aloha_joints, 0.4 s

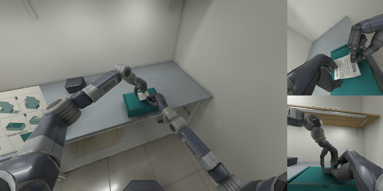R joints 57 26 -86 91 27 1 31, 574 -23 906, 55 70 -46, 70 -8 71, 0, tips 15 40 124, 18 50 125, 6 45 63, -10 43 56, -22 42 51. L joints 15 74 -72 57 71 -62 -15, 642 27 891, 3 8 -100, -63 77 5, 36, tips 15 -21 124, 21 -70 125, 4 -73 126, -13 -73 122, -28 -75 109. Torso joints 532. Base. Camera 112 0 1396, 71 0 -71, 1 -100 0
[0.267, 1.294, -1.249, 0.994, 1.240, -1.078, -0.269, 0.37, 0.015, -0.021, 0.124, 0.021, -0.070, 0.125, 0.004, -0.073, 0.126, -0.013, -0.073, 0.122, -0.028, -0.075, 0.109, 0.987, 0.447, -1.507, 1.589, 0.471, 0.018, 0.539, 0.00, 0.015, 0.040, 0.124, 0.018, 0.050, 0.125, 0.006, 0.045, 0.063, -0.010, 0.043, 0.056, -0.022, 0.042, 0.051, 0.532, 0.000, 0.000, 0.000]

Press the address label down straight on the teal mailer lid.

[0.259, 1.289, -1.258, 0.977, 1.238, -1.085, -0.275, 0.41, 0.015, -0.021, 0.124, 0.022, -0.077, 0.127, 0.004, -0.073, 0.126, -0.013, -0.073, 0.122, -0.028, -0.076, 0.109, 0.996, 0.453, -1.511, 1.600, 0.475, 0.009, 0.542, 0.02, 0.014, 0.032, 0.124, 0.016, 0.059, 0.125, 0.006, 0.044, 0.064, -0.010, 0.042, 0.058, -0.021, 0.041, 0.053, 0.532, 0.000, 0.000, 0.000]
